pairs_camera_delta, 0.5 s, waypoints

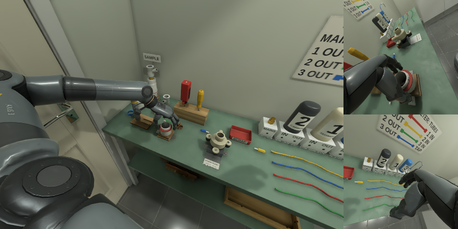R 443 82 288, 0 75 66, 85 -34 39, 74, tips 17 1 123, 28 92 125, 6 92 124, -13 40 67. L -32 57 659, 0 75 66, -100 -1 1, 73, tips 17 -2 124, 28 -92 125, 6 -92 124, -13 -40 63. Base. Camera 545, 0 -75 -66

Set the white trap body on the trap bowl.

R: position x=+0 y=+0 z=+0 rotation rx=-0.2 ry=-0.2 rz=-0.3 grip=-1 thumb thumb_x=+0 thumb_y=+0 thumb_z=+0 index index_x=+0 index_y=+0 index_z=+0 middle middle_x=+0 middle_y=-1 middle_z=+0 ring ring_x=+0 ring_y=+0 ring_z=-1 | L: position x=+0 y=-16 z=-14 rotation rx=-0.3 ry=-0.1 rz=+0.4 grip=+1 thumb thumb_x=+0 thumb_y=+0 thumb_z=+0 index index_x=+0 index_y=+0 index_z=+0 middle middle_x=+0 middle_y=+0 middle_z=+0 ring ring_x=+0 ring_y=+0 ring_z=+4 | base forward=+0 left=+0 turn_left=+0.0
